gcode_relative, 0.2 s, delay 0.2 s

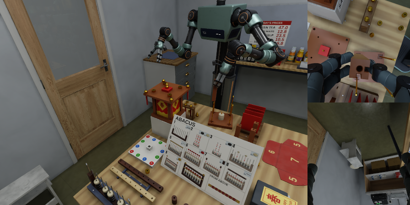R 542 -238 378, 56 0 -83, 0 100 0, 126, tips 0 -75 146, 12 74 147, -12 74 147. L 466 341 320, 20 -28 -94, -84 -54 -1, 17, tips 0 18 145, 12 -16 147, -12 -17 146. Base. Camera 1302 937 795, -45 -73 -52, -82 56 -8

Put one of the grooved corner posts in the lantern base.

T2 G91 G1 X-0.3 Y0.2 Z-4.4 A0.0 B-0.1 C0.3 S2.2
